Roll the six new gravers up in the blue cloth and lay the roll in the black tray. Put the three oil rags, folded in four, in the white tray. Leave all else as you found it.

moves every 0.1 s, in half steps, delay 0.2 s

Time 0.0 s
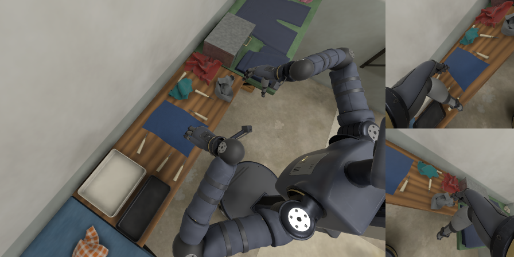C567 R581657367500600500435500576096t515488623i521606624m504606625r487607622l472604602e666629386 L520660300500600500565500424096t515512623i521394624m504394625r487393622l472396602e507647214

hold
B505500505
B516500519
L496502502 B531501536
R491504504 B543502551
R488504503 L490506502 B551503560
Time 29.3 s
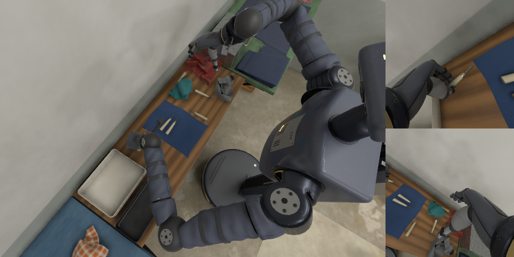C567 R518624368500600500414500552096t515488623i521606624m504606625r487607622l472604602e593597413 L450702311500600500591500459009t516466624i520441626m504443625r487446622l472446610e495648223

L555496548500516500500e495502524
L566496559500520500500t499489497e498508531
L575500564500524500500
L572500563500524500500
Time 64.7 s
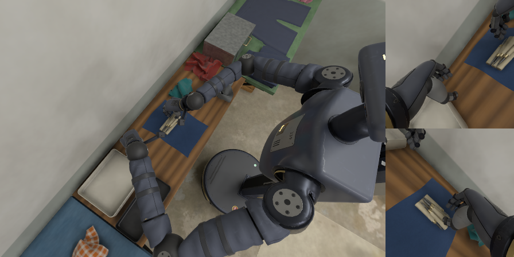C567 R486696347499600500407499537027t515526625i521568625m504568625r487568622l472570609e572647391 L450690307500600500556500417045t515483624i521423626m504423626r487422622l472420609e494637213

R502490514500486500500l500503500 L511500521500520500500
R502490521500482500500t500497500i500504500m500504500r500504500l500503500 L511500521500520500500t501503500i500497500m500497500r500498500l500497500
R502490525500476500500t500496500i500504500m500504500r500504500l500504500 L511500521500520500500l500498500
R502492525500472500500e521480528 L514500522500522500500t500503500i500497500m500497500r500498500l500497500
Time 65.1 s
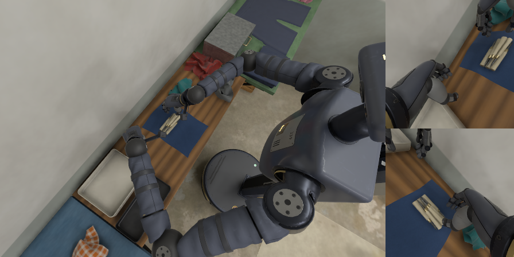C567 R487693350500600500404500527035t515522624i521572625m504572625r487572622l473574609e574645395 L453690311500600499544500410051t515486624i521420626m504420626r487419622l472418609e493638216

R503494527500470500500t500495500i500504500m500504500r500504499l500504500e521478528 L514500522500522500500t500502500r500498500
R503494532500468500500l500503500 L512500523500522500500t500503500i500498500m500498500r500497500l500498500
R503494532500466500500t500495500i500504500m500504500r500504500l500505500 L512500523500522500500
R501492532498466501500i500503500m500503500 L512498523500522500500t500503500i500497500m500497500r500497500
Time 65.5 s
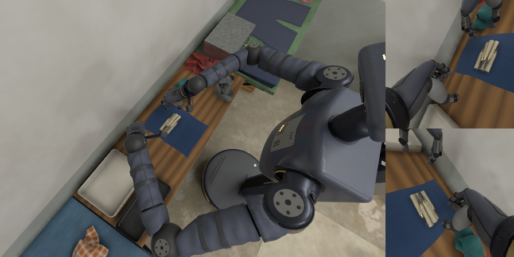C567 R487692357500600500400500503044t515517624i521576625m504577625r487577621l472579610e579641401 L456690317500600499528499404056t515489625i521417626m504417626r487417622l472414609e492639220

R503494532498466501500t500495500i500505500m500505500r500505500l500504500 L511498521500520500500l500499500
R503496532500466500500i500503500m500503500r500503500 L511500519500520500500t500503500i500497500m500497500r500497500l501499501
R501496528500468500500t501495500i500505500m500505500r500505500l500504500 L512500519502518499500
R501496528500470500500i500503500m500503500 L512500517502516499500t500503500i500498500m500498500r500497500l500498500
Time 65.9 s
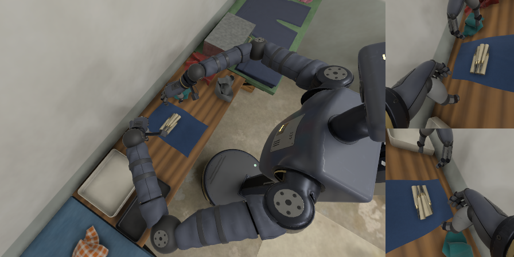C567 R487690364500600500403500477054t514512624i521581625m504581625r487582622l472584610e583638405 L458690321499600499512499401062t515492625i521414626m504414626r487414622l472413609e491639225

R501498523500474500500t500496500i500505500m500505500r500505500l501502500 L508500514500514500500m500498500l500497499
R501498522500478500500t500497500l500503500 L506498513500512500500t500503500i500497500m500497500r500498500l500496499
R501498517500482500500t500495500i500505500m500505500r500505500l500505499 L504500509500508500500t500502500
R501498513500486500500m500503500r500503500 L504500505500506500500
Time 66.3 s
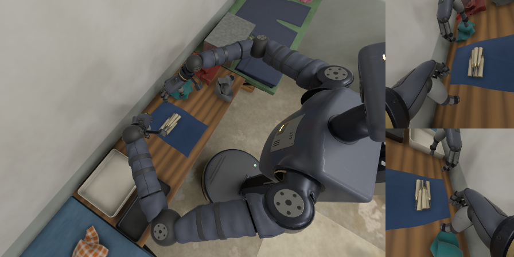C567 R487690369500600500409500458064t515508624i521586625m504586625r487587622l473588609e584637406 L460690325500600500501500400067t515494625i521412626m504412626r487411622l473410609e491640229

L503500501
R500500500500498500500t500499500
L500500500
hold
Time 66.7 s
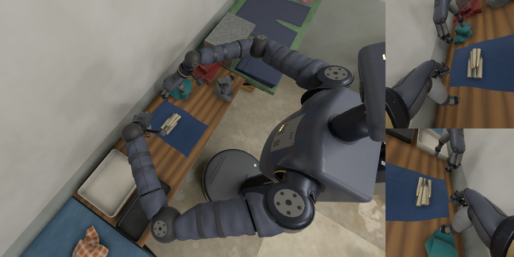C567 R487689370500600500412500452070t515504624i521589625m504589625r487590622l472592608e584637406 L460690326500600500498500400070t515496625i521411626m504411626r487411622l473408608e490640230

hold
Lt500502500i499498500m500505499r500501500
Lt500507500i497492500m500523490r500516496l501508502
Lt500512499i496488499m501538473r501540479l504532499
Lt500514498i495489498m502537459r503546455l507551478
Li498492498m500522462r502529452l505542454
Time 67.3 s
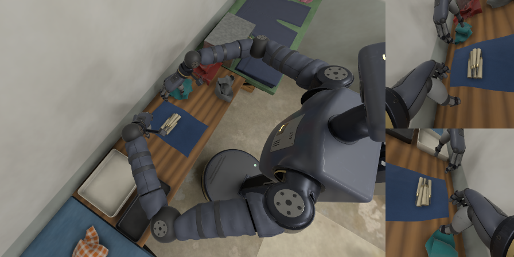C567 R487689370500600500412500452070t515504624i521589625m504589625r487590622l472592608e584637406 L460690326500600500498500400069t515502625i518402626m505435614r487431616l474421611e490640230

Li497495498r502510471l502518455
Lm501502491l500501476
Lm501500496r500500498l500498492
Lr500499495l501499497
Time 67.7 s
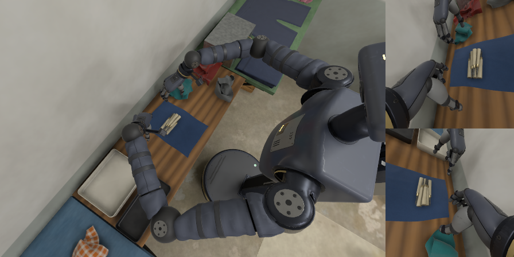C567 R487689370500600500412500452070t515504624i521589625m504589625r487590622l472592608e584637406 L460690326500600500498500400071t515512623i515395624m506457577r490460571l478461563e490640230

hold
Rt500499500i499501500m500498500 Lr500500498l500500499
Rt500495500i498506500m500483494r500489498l501497501 Lr500500499
Rt500489500i496512500m501466479r501470488l503475502
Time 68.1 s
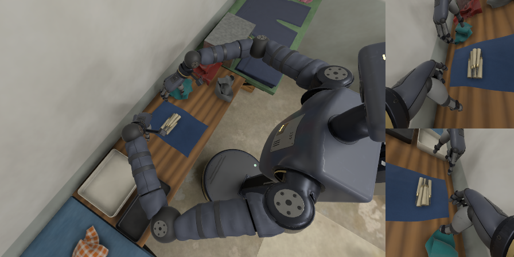C567 R487689370500600500412500452071t515504624i521590625m504589625r487590622l472592608e584637406 L460690326500600500498500400072t515512623i515394623m506456574r490460566l479461560e490640230

Rt500486499i495513499m502460457r502455465l507451485
Rt500489498i496509498m502474460r502463454l506453462
Rm501489475r502482463l502474453
Rl501495469
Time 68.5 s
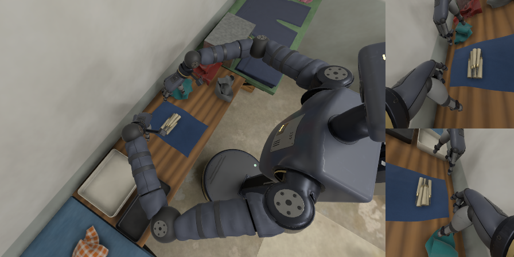C567 R487689370500600500412500452070t515490624i516604624m506546586r489544589l478543594e584637406 L460690326500600500498500400072t515512623i515394623m506456574r490460566l479461560e490640230

Rm500499495
Rr500500498
Rr500500498l501500498
Rr500500498
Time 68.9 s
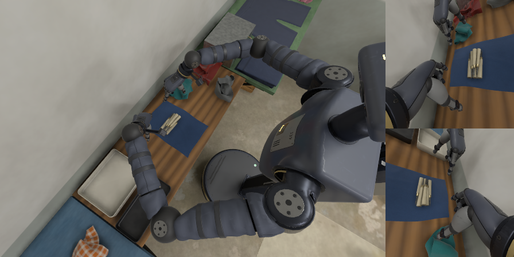C567 R487689370500600500412500452070t515488623i515602625m506543575r490540570l479538563e584637406 L460690326500600500498500400072t515512623i515394623m506456574r490460566l479461560e490640230

Rr500500498
Rr500500498l500501499
Rr500500498
hold
Rr500501499l500501499
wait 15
Rt500504501i500499500 Lt500498501i500503501
R500500500503498501500t500503501i500501500 L499500503499502503500i500502501
R498502501503496501500t500505502i499500500 L498500505499504503500t500495502i500504502
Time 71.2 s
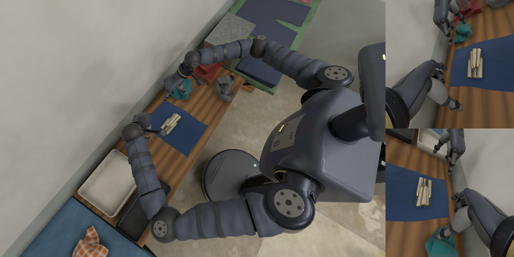C567 R487689370500600500412500452070t515488623i515602625m506543575r490540566l479539560e584637406 L460690326500600500498500400072t515512623i515394623m506456574r490460566l479461560e490640230

R494502501503494501500t500503501i500501500 L498502505501506502500t500496501
R493502499503494501500t500505501i500497500 L499502507502506504500t500495501i500506501
R490502498503492503500t500506501i500496501m500500499r500500499 L497502508500508504500t500494502i500507502m500500499l500500499
R491502499503492503500t500502500i500499500 L497502508500508504500t500498500i500501500m499500500l501500500
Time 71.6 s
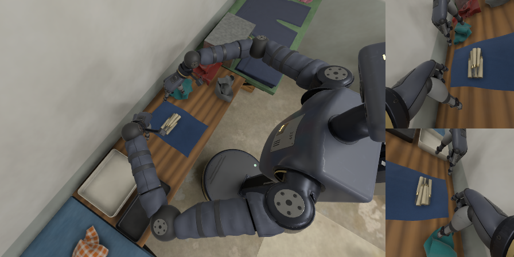C567 R487690371499600502414500449065t515492624i515601625m506543575r490540566l479539560e583637405 L460690327498600500495500400065t515508624i515399625m506456574r490460566l479461560e490640231

R491504499505492502500t500501500i500498500 L495504509501508506500t500498500i500498499
R491506499505492502500i500497499 L495506509501508506500t500500499
R491506499504492505500t500502499i500497499m500500501 L496506511501510506500
R490506498504490505500i500497500 L496506511502510506500t500496499i500501498m501500500
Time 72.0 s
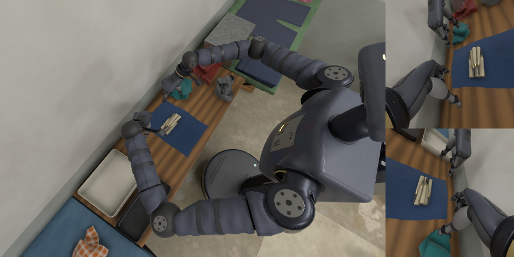C567 R484691371497600505417500444059t515496625i515596626m506543574r490540566l479539559e581637403 L459691328494600500489499401057t515503626i515406627m506456574r490460566l479461560e490641234

R489506500505490502500t500503499i500495500 L496506511502508504500i500503498
R487506501505492502500t500505500i500494500 L496506511500508504500t500495500i500493498
R489508500504490505500t500506500 L493508509501510506500t500495500i500490499
R489510500504490505500t500506500i500495500 L493510509501510508500t500495500
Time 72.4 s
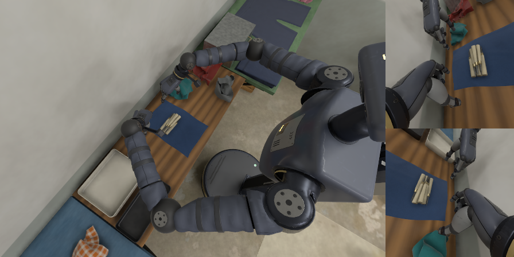C567 R482692371494600508422500438053t515499624i515591625m506543575r490540566l479539559e578638402 L458692331490599502482500402052t515499624i515409626m506456574r490460566l479461560e490642237

R490508502504492505500t500506500i500496500 L494510511502510506500t500495500
R489508500504492505500t500506500i500494500e491496495 L494510511502510506500t500496500
R489510500504490505500t500505500 L493510509502508506500t500496500
R488510503506492504500t500505500i500495500 L495510509502508506500t500496500
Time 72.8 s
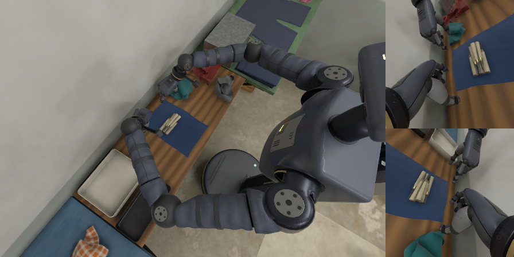C567 R479694371490599510426500433043t515507624i515585625m506543575r490540566l479539559e577638400 L456695333486599504474500403051t515494624i515398625m506456574r490460566l479461560e490643240

R490512502504492505500t500504500 L496510511501508506500t500496500
R490512502503492503500t500504500i500495500 L496510511501506506500t500496500
R493512503503494503500t500504500 L493512509502506504500t500497500
R493512503503494503500t500504500i500495500 L494514507502506504500t500493500
